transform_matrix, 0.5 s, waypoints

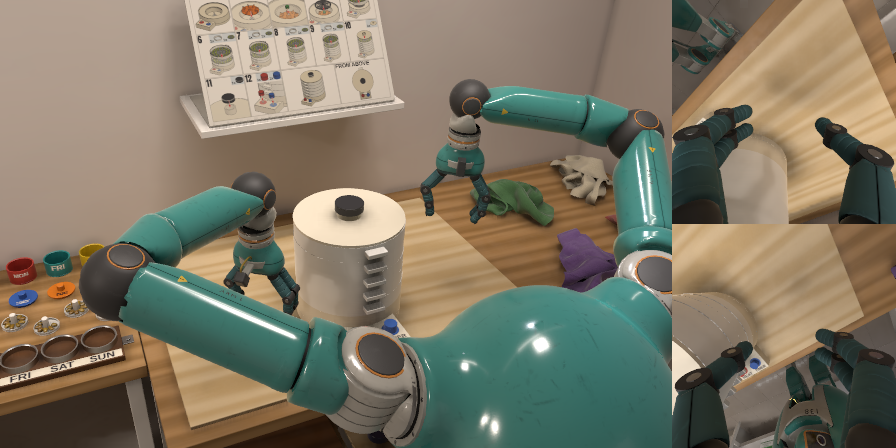R 468 -150 233, 2 1 -100, -51 -86 -2, 70, tips 0 -44 146, 12 42 147, -12 43 146. L 425 261 146, 2 -3 -100, 67 74 -1, 69, tips 0 44 145, 12 -43 146, -12 -43 147. Base. Camera -452 499 874, 78 -34 -52, -39 -92 1
right matrix: 0.861 -0.509 0.021 0.468 -0.509 -0.861 0.013 -0.150 0.012 -0.022 -1.000 0.233; gripper: 0.070; thumb: 0.000 -0.044 0.146; index: 0.012 0.042 0.147; middle: -0.012 0.043 0.146
left matrix: -0.741 0.671 0.018 0.425 0.670 0.742 -0.027 0.261 -0.031 -0.008 -0.999 0.146; gripper: 0.069; thumb: 0.000 0.044 0.145; index: 0.012 -0.043 0.146; middle: -0.012 -0.043 0.147
base: 0.000 0.000 0.000

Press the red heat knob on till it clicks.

right matrix: 0.861 -0.509 0.004 0.440 -0.509 -0.861 -0.013 -0.258 0.010 0.009 -1.000 0.176; index: 0.012 0.043 0.147
left matrix: -0.741 0.672 0.003 0.432 0.672 0.741 0.002 0.287 -0.001 0.003 -1.000 0.141; gripper: 0.070; middle: -0.012 -0.043 0.146
